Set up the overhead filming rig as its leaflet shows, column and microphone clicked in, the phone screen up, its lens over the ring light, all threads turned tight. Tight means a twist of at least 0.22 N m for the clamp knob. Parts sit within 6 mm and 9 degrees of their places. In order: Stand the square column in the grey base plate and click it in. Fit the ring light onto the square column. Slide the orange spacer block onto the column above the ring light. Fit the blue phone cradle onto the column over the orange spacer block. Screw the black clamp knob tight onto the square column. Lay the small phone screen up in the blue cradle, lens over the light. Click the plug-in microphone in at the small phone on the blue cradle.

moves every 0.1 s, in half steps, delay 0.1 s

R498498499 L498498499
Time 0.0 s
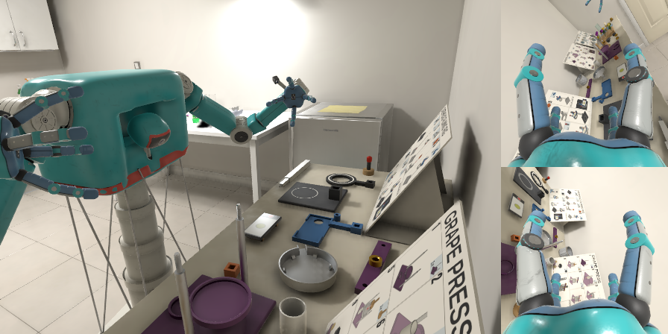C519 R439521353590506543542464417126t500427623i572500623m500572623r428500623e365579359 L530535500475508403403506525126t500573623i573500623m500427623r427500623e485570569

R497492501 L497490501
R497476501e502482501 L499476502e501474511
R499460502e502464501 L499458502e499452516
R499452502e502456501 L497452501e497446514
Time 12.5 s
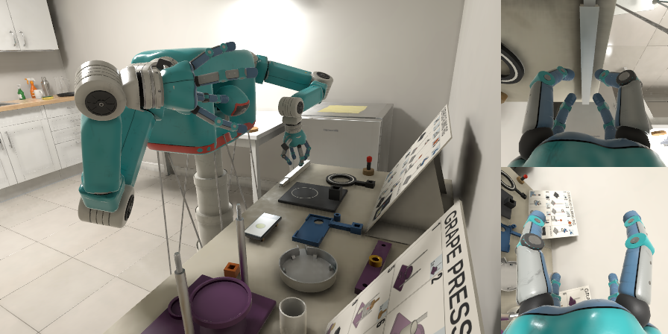C519 R492509386592506538538464415126t500427623i572500623m500572623r428500623e419566397 L538593525512597521404517477044t500529623i528500623m500472623r472500623e569530575

hold
hold
hold
L500494500
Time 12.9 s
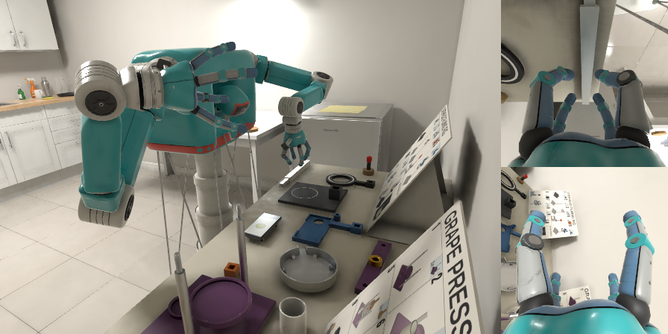C519 R492509386592506538538464415126t500427623i572500623m500572623r428500623e419566397 L538593525512597521404517477044t500529623i528500623m500472623r472500623e569530575

hold
hold
hold
L497506503
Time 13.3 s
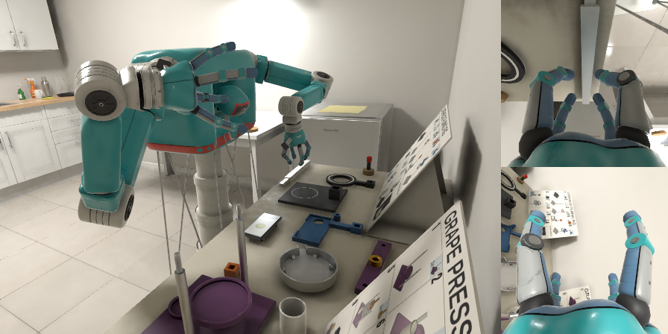C519 R492509386592506538538464415126t500427623i572500623m500572623r428500623e419566397 L538592525512597521404517477044t500529623i528500623m500472623r472500623e569530575

L495514503
L493524502501502498500
L493532502
L495534503500502500500
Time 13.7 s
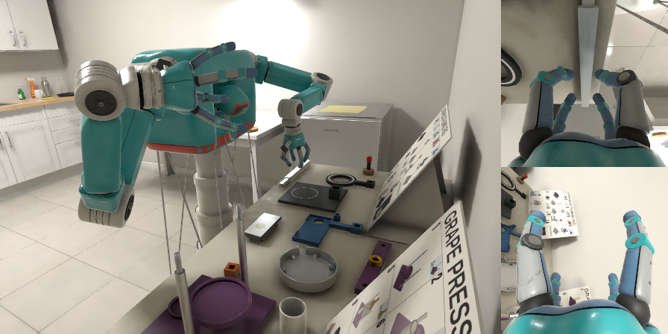C519 R492509386592506538538464415126t500427623i572500623m500572623r428500623e419566397 L538595525513597521404517478044t500529623i528500623m500472623r472500623e568532575

L499532502
L499522502
L497514501
hold
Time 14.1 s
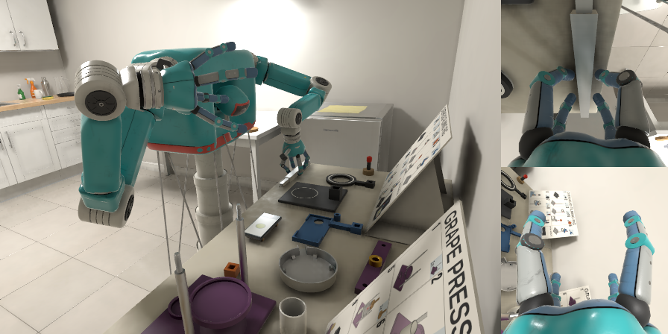C519 R492509386592506538538464415126t500427623i572500623m500572623r428500623e419566397 L537602526513597521404517479044t500529623i528500623m500472623r472500623e567535575

hold
Lt500496500i495500500m500504500r504500500
Lt500488500i488500500m500512500r512500500
Li489500500m500511500r511500500
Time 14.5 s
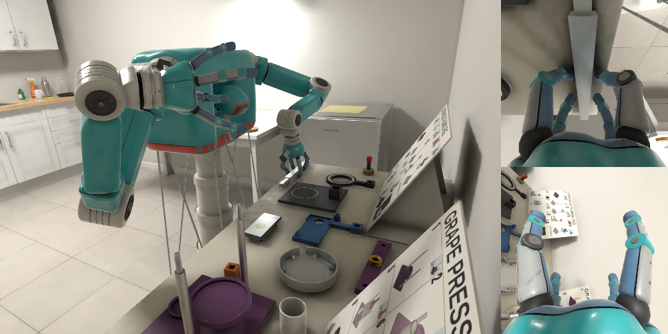C519 R492509386592506538538464415126t500427623i572500623m500572623r428500623e419566397 L537603526513597521404517479043t500528623i528500623m500472623r472500623e567536575

L500498500t500492497i487500495m500513495r513500495
Lt500483490i473500484m500526484r526500484
Lt500473481i462500469m500538469r538500469
Lt500472479i461500467m500539467r539500467
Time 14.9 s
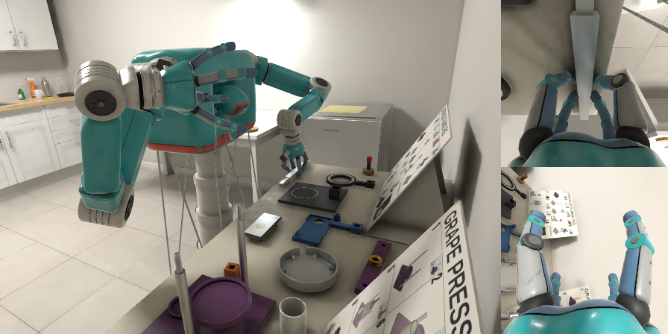C519 R492509386592506538538464415126t500427623i572500623m500572623r428500623e419566397 L537603525513597521404517479027t500520622i520500623m500480623r480500623e567536575

Lt500473481
hold
Lt500474482
hold
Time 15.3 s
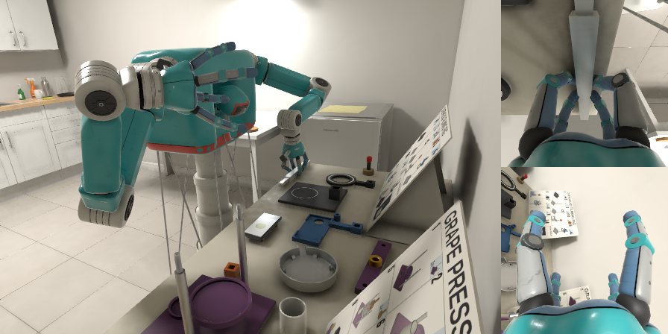C519 R492509386592506538538464415126t500427623i572500623m500572623r428500623e419566397 L537604526513597521404517479025t500519621i519500622m500481622r481500622e567536575

L498496499
L498488499
L500480500
L501466496497500501500
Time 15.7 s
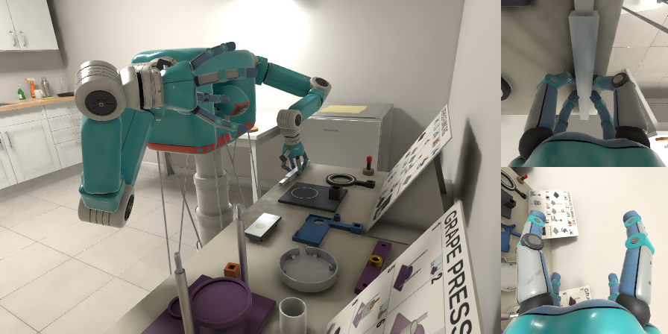C519 R492509386592506538538464415126t500427623i572500623m500572623r428500623e419566397 L537603525513597521404517479025t500519621i519500622m500481622r481500622e567536575

L503454491495500503500
L510444476489500507500
L516440459484500510500
L521442444477500513500
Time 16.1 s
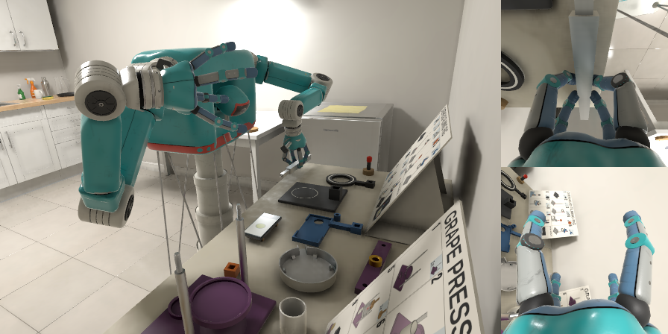C519 R492509386592506538538464415126t500427623i572500623m500572623r428500623e419566397 L538596524511598518404515478025t500519621i519500622m500481622r481500622e569530575

L527446431471500518500
L531446424466498520500
L532446422466498520500
L529450425467500518500
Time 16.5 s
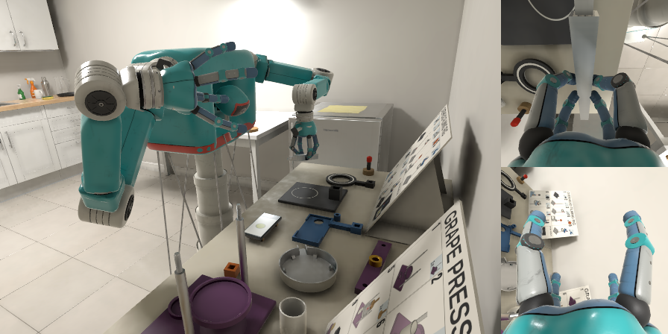C519 R492509386592506538538464415126t500427623i572500623m500572623r428500623e419566397 L544583508498600496403497476025t500519621i519500622m500481622r481500622e570525577

L528452427467500518500
L526456433466500520500
L525460437464500520500
L526464441464500520500
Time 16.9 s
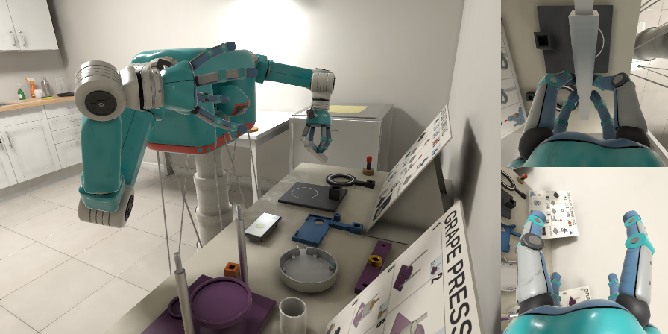C519 R492509386592506538538464415126t500427623i572500623m500572623r428500623e419566397 L550573491483594472405477479025t500519621i519500622m500481622r481500622e570526577

L525466443466498520500
L521470450467498518500
L519474456467500518500
L518478464466500520500
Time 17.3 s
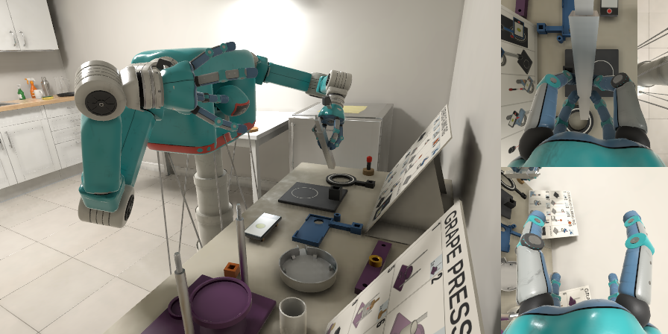C519 R492509386592506538538464415126t500427623i572500623m500572623r428500623e419566397 L555566478471581449410459487025t500519621i519500622m500481622r481500622e569531577

L513484473466498520500
L511490480467498518500
L508494484467500518500
L508494484467500518500t500475483m500539467
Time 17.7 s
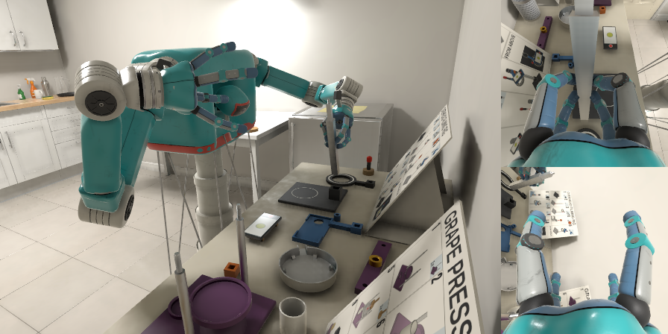C519 R492509386592506538538464415126t500427623i572500623m500572623r428500623e419566397 L558562471460560431417444499025t500519621i519500622m500481622r481500622e565540578

L509494484466498520500
L509494486469498517500
L506496487474500515500
L503496491482500511500
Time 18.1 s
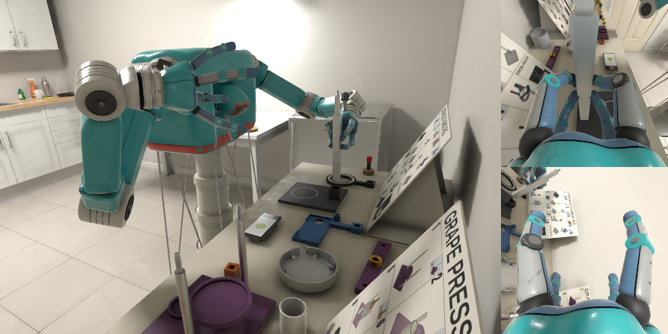C519 R492509386592506538538464415126t500427623i572500623m500572623r428500623e419566397 L560561467454535419426434513025t500519621i519500622m500481622r481500622e558551577

L502496494489500507500
L501496498495500503500
hold
hold
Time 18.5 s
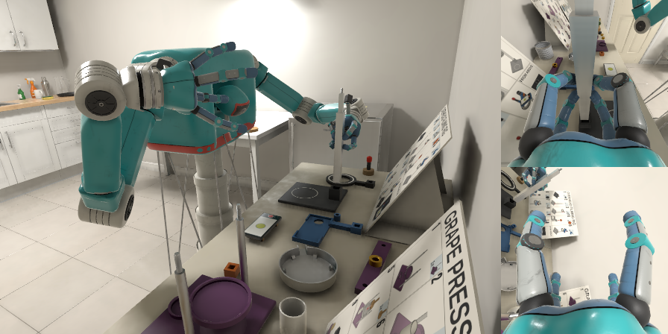C519 R492509386592506538538464415126t500427623i572500623m500572623r428500623e419566397 L561560465452525416430431520025t500519621i519500622m500481622r481500622e555555575

hold
hold
L497498503
L494498504499500497500
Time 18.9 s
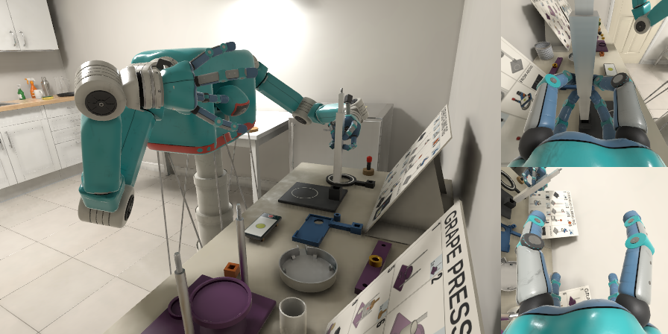C519 R492509386592506538538464415126t500427623i572500623m500572623r428500623e419566397 L561560465452525416430431520025t500519621i519500622m500481622r481500622e555555575

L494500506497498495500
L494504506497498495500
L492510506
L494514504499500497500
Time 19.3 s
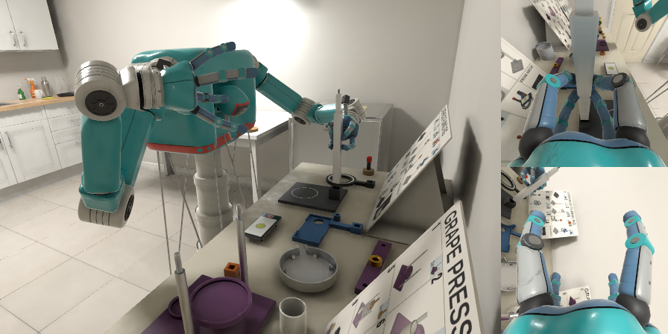C519 R492509386592506538538464415126t500427623i572500623m500572623r428500623e419566397 L560561466453525415428434520025t500519621i519500622m500481622r481500622e555556577

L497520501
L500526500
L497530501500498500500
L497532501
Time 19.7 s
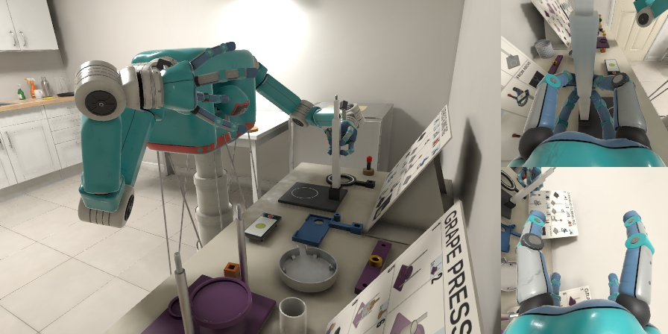C519 R492509386592506538538464415126t500427623i572500623m500572623r428500623e419566397 L559566466454525415427435521024t500518621i519500622m500481622r481500622e553559577

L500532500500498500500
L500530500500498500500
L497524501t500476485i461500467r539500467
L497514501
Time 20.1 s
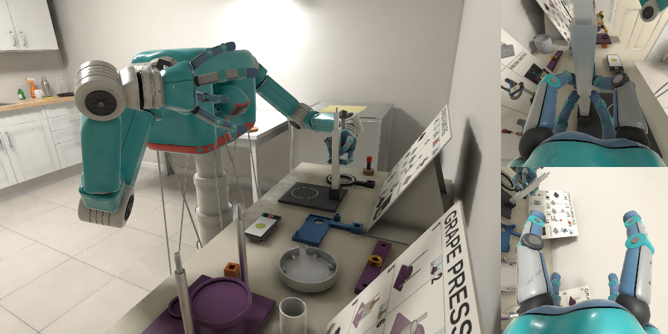C519 R492509386592506538538464415126t500427623i572500623m500572623r428500623e419566397 L559573466455525414427434519024t500518621i519500622m500481622r481500622e550562577

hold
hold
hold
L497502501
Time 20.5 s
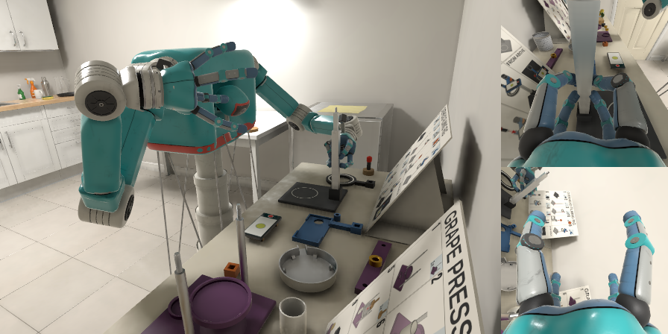C519 R492509386592506538538464415126t500427623i572500623m500572623r428500623e419566397 L559575466455525414427435519024t500518621i519500622m500481622r481500622e549562577

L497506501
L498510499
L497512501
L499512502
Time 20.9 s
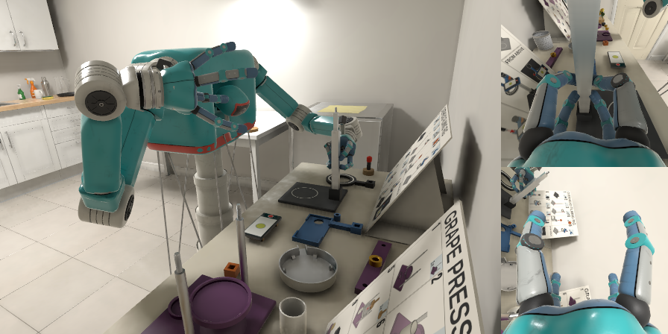C519 R492509386592506538538464415126t500427623i572500623m500572623r428500623e419566397 L559577466455524414427435519024t500518621i519500622m500480622r481500622e549563576

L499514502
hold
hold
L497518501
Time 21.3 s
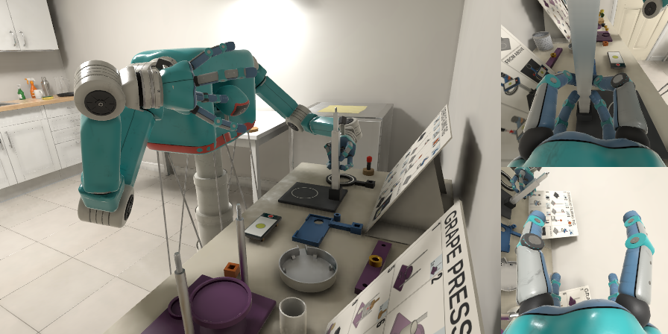C519 R492509387592506538538464415126t500427623i572500623m500572623r428500623e419566397 L559577467455524414427435520024t500518621i519500622m500480622r481500622e549563576

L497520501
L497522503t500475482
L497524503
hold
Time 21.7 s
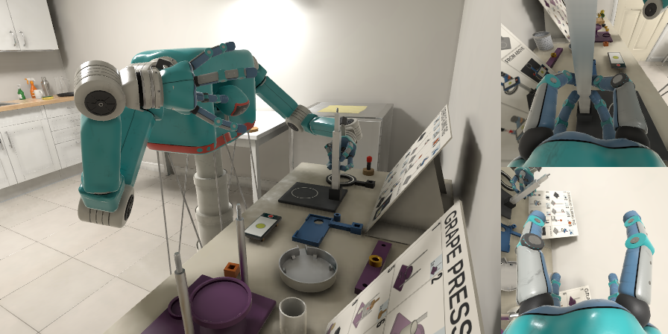C519 R492509387592506538538464415126t500427623i572500623m500572623r428500623e419566397 L559577466455523414427434520024t500518621i520500623m500480622r481500622e549563576

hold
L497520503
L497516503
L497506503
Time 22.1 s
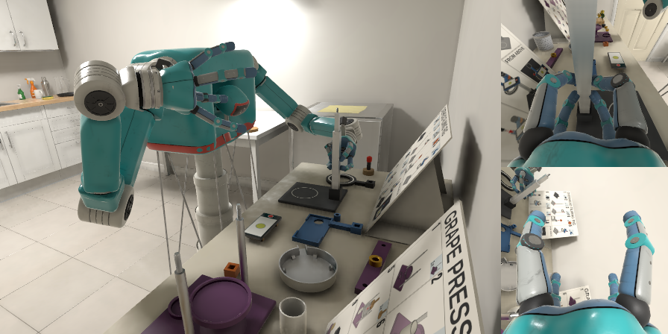C519 R492509387592506538538464415126t500427623i572500623m500572623r428500623e419566397 L559577466455523414427434520024t500518621i520500623m500480622r481500622e549563576

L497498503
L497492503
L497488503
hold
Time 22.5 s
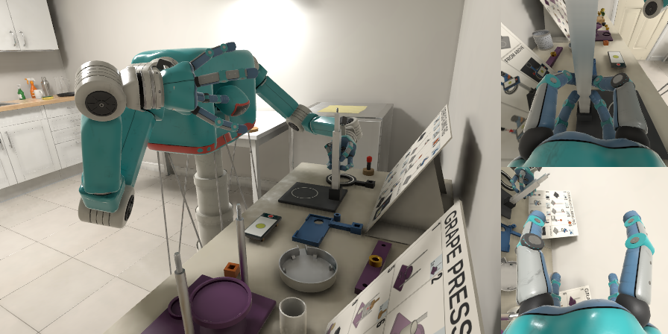C519 R492509386592506538538464415126t500427623i572500623m500572623r428500623e419566397 L559577466456525414427434519024t500518621i520500622m500480622r481500622e549563576

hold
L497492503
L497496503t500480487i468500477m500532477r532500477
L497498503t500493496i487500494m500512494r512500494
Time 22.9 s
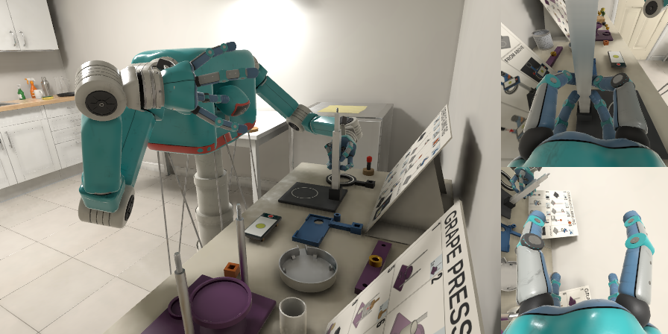C519 R492509386592506538538464415126t500427623i572500623m500572623r428500623e419566397 L559577466456525414427434519024t500518621i520500622m500480622r481500622e549563576

Lt500501500i501500500m500499500r499500500
Lt500502500i502500500m500498500r498500500
Lt500503500i503500500m500497500r496500500
Lt500504500i504500500m500496500r495500500
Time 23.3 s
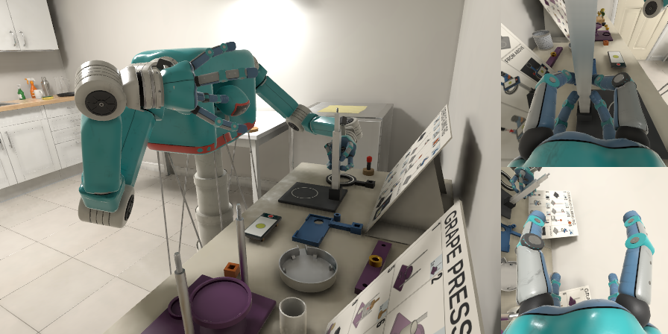C519 R492509386592506538538464415126t500427623i572500623m500572623r428500623e419566397 L559577466455525414427434519028t500520621i522500623m500479623r480500622e549563576

Lt500510501i510500500m500490500r489500500
Lt500510502i511500500m500489500r491500501
Lt500507502i510500500m500490500
Lt500503501i505500500m500497500
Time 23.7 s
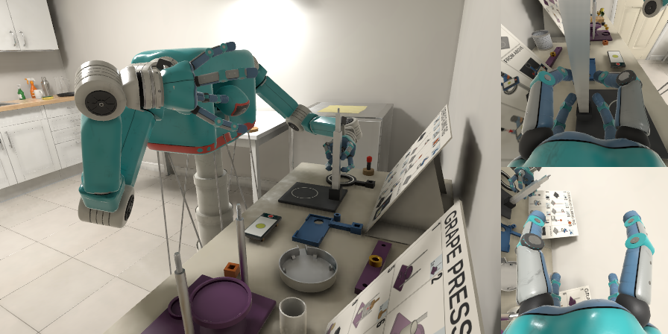C519 R492509386592506538538464415126t500427623i572500623m500572623r428500623e419566397 L559577466455525414427435519044t500528622i530500623m500471623r471500622e549563576

Li500500499
Li498500500m500502500
hold
hold
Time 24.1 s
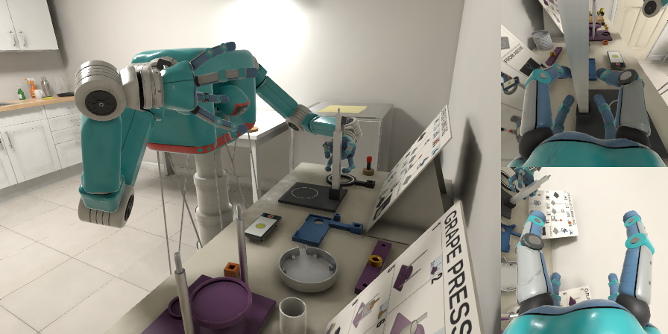C519 R492509386592506538538464415126t500427623i572500623m500572623r428500623e419566397 L559577467455525414427435519051t500531623i533500623m500467623r469500623e549563576

L502494507i499500500
L508492515
L512490527
L516490535501500496500t500504500i503500500m500497500r496500500
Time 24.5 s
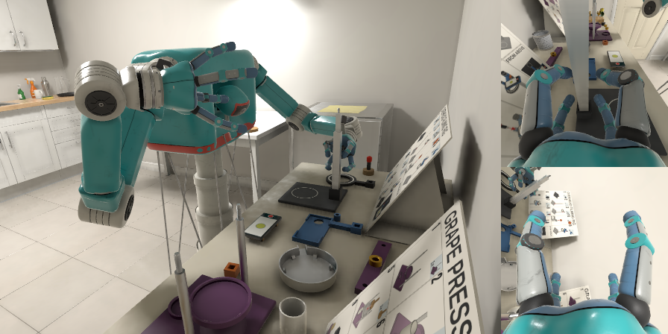C519 R492509386592506538538464415126t500427623i572500623m500572623r428500623e419566397 L559576467455525414427435519050t500531623i532500623m500468623r469500623e549563578

L522490537501500490500
L523490533501502484500
L521496526502502475500
L519500519504502468500
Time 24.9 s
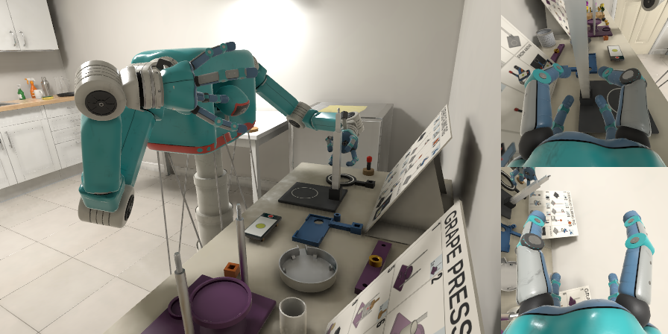C519 R492509386592506538538464415126t500427623i572500623m500572623r428500623e419566397 L564575475457528414423440519056t500535623i535500623m500466623r465500623e551561583

L517502512504502463500
L520502511504502463500
L518504510504502463500
L518506510504502461500
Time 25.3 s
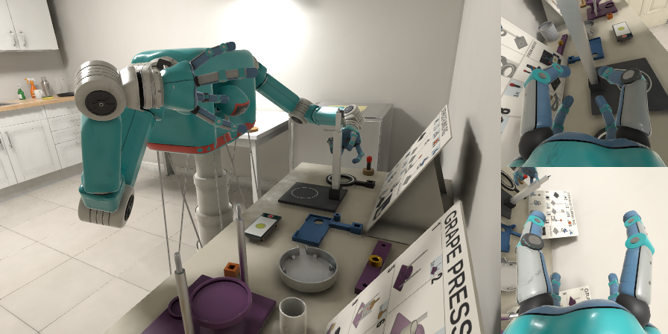C519 R492509386592506538538464415126t500427623i572500623m500572623r428500623e419566397 L569576479464541416410461519057t500535623i535500623m500465623r465500623e553557587

L519506513506502462500
L522508518508500465500
L526516523511496468500
L530524531516492472500
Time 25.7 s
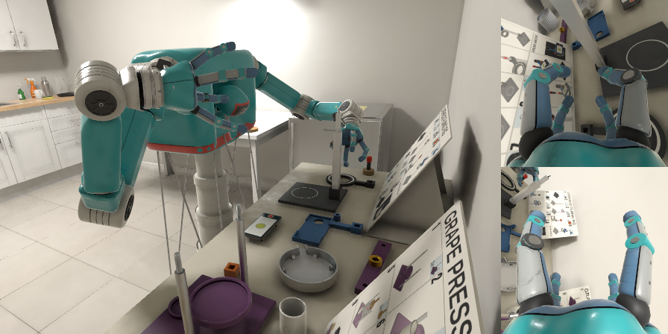C519 R492509386592506538538464415126t500427623i572500623m500572623r428500623e419566397 L573578481475551418403483519057t500535623i535500623m500465623r465500623e555553591

L531526533521490480500
L530526531528488486500
L527520520532486492500
L520514509534486499500
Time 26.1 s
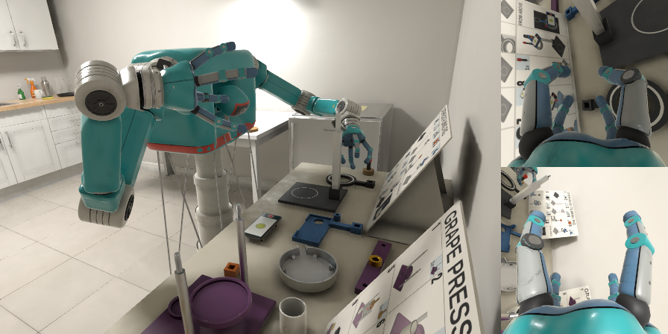C519 R492509386592506538538464415126t500427623i572500623m500572623r428500623e419566397 L581585488492567427401500512057t500535623i535500623m500465623r465500623e557549594

L514510503535486501500
L511510499535488503500
L511508497535488503500
L511508497537488502500
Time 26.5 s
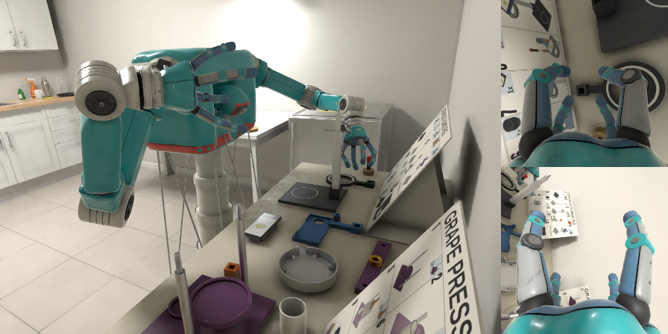C519 R492509386592506538538464415126t500427623i572500623m500572623r428500623e419566397 L585588490498584446400499502057t500535623i535500623m500465623r465500623e563543587

L511508497537488502500
L511510497537488504500
L509510497537488504500
L509508497535488503500
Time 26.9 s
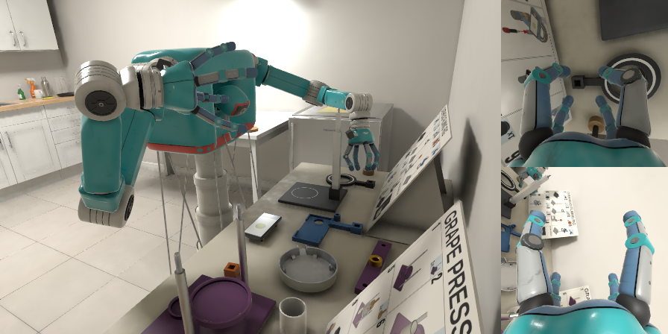C519 R492509386592506538538464415126t500427623i572500623m500572623r428500623e419566397 L588591490501596471400498492057t500535623i535500623m500465623r465500623e566537575

L509508497531488502500
L507506498527490502500
L504504499520494502500
L503502499513496500500
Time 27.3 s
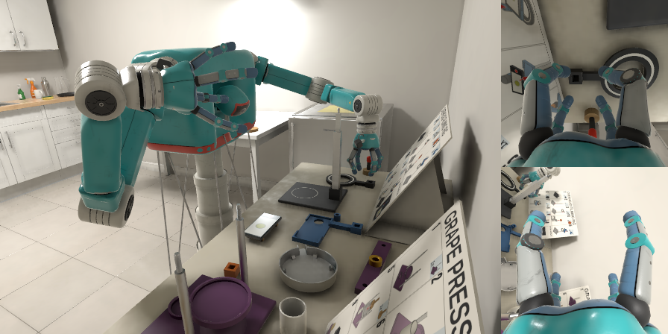C519 R492509386592506538538464415126t500427623i572500623m500572623r428500623e419566397 L590593490500600494402499483057t500535623i535500623m500465623r465500623e567533561

hold
hold
L499496502
hold
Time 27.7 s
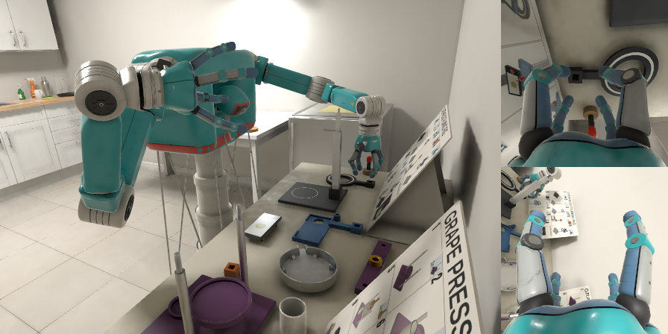C519 R492509386592506538538464415126t500427623i572500623m500572623r428500623e419566397 L591594490500600500402500481057t500535623i535500623m500465623r465500623e566532558

hold
hold
L500506500
L501514503502502501500
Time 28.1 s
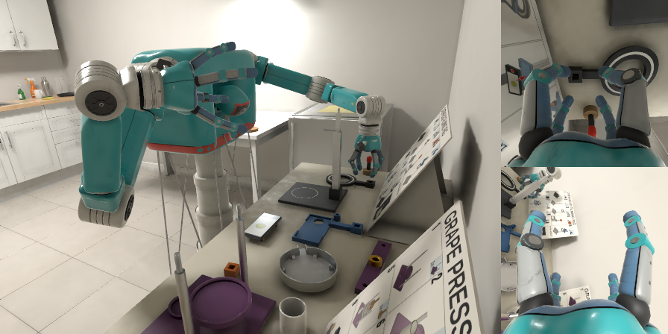C519 R492509386592506538538464415126t500427623i572500623m500572623r428500623e419566397 L591594490500600500402500481057t500535623i535500623m500465623r465500623e566532558

L501524503
L501532503500502500500
L501534503
L501528503
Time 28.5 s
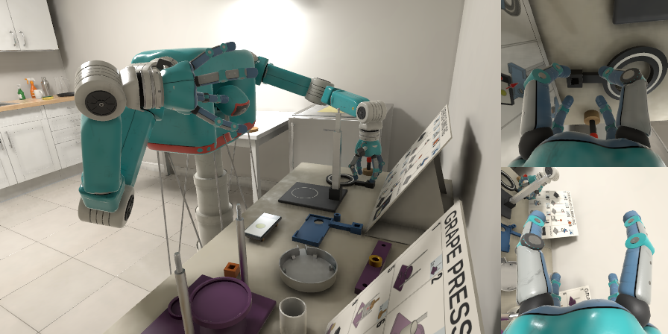C519 R492509386592506538538464415126t500427623i572500623m500572623r428500623e419566397 L592598490500600500402500482057t500535623i535500623m500465623r465500623e565534557

L500520500
L498512499
L497504501
L499500502
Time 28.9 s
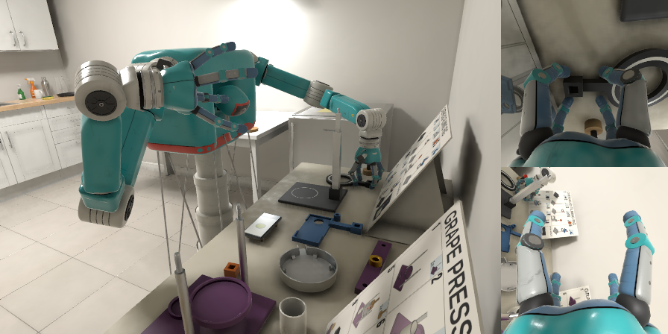C519 R492509386592506538538464415126t500427623i572500623m500572623r428500623e419566397 L592605490500600500402500483057t500535623i535500623m500465623r465500623e564536556

hold
Lt500496500i496500500m500504500r504500500
Lt500488500i488500500m500511500r512500500
Lm500511500
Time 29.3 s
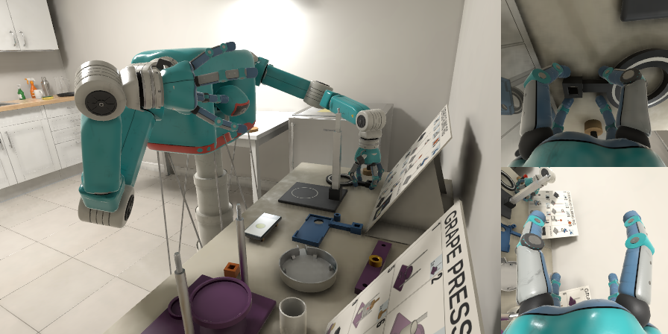C519 R492509386592506538538464415126t500427623i572500623m500572623r428500623e419566397 L592605491500600500402500483056t500535623i535500623m500466623r465500623e564536556

Lt500488500i488500500m500511500r512500500
Lt500488500i488500500m500512500r512500500
Lt500495499i495500498m500504498r506500498
Lt500490494i480500490m500520491r517500491
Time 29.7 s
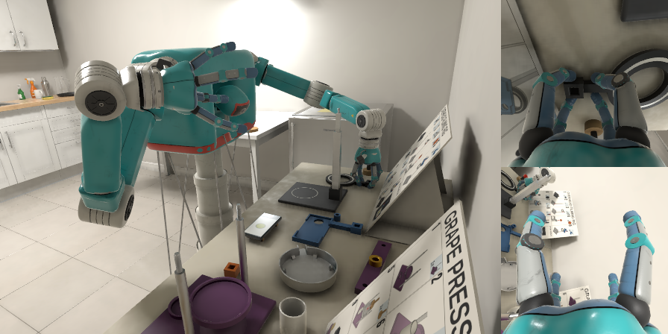C519 R492509386592506538538464415126t500427623i572500623m500572623r428500623e419566397 L592605490500600500402500483032t500520623i525500624m500475624r478500623e564536556

Lt500480485i464500475m500536475r530500478
Lt500473479i457500465m500543465r536500469
Lt500476482m500542467r534500472
Li459500467
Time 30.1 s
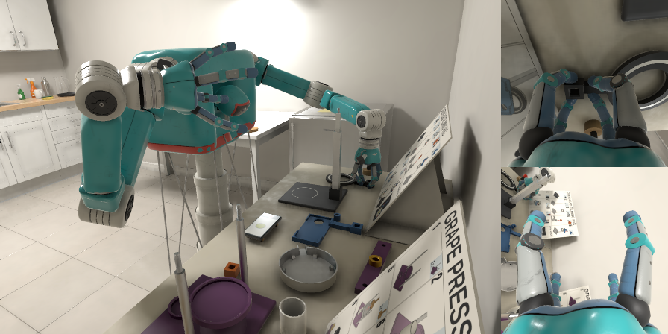C519 R492509386592506538538464415126t500427623i572500623m500572623r428500623e419566397 L592605491500600500402500483026t500516620i523500622m500476623r483500621e564537556

Lt500478484i460500468m500541467
Lt500478485m500541468
hold
L500490500e497504501
L498480499
